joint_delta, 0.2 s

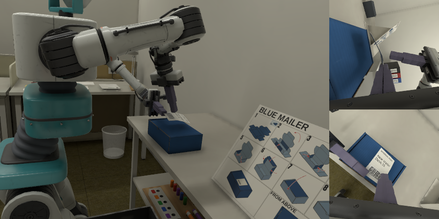R joints 108 7 -107 95 -94 72 58, 491 31 171, 34 2 -94, 48 -86 15, 0. L joints 82 43 -126 74 -158 -68 136, 471 90 139, -7 -100 -7, -1 -7 100, 0. Torso joints 354. Base. Camera 1 -867 447, 43 86 -27, 90 -42 8

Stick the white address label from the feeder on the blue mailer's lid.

R487492505455517498369500 L501503500504501505499500 B500500500
